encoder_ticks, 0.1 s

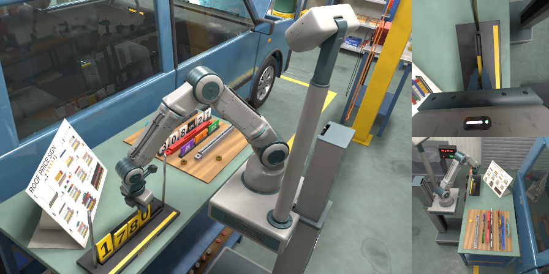R joints -47 40 11 103 -20 52 -19, 354 366 946, 0 -26 -97, -100 1 0, 5. Torso joints 599. Base. Camera -256 1067 1905, 40 -72 -56, -84 -53 9
1514,2507,2174,3217,1824,2639,1833,5,599,0,0,2048

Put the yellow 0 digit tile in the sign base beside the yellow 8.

1513,2514,2171,3218,1821,2631,1836,20,599,0,0,2048
